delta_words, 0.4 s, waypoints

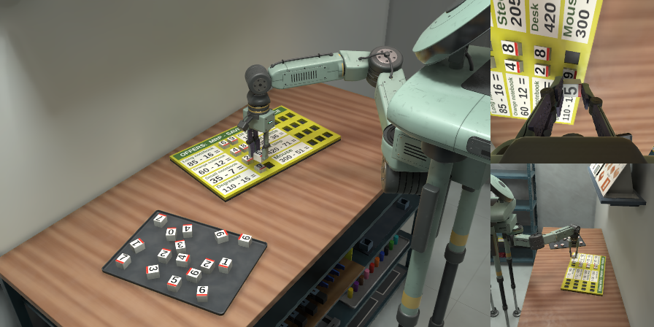R 8 930 1400, -1 100 -1, 75 0 -66, 30. Base. Camera 1025, -2 57 82, 100 4 0

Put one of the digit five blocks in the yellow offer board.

R right 29 down 32 away 33 cw 9 close 6 B500500500
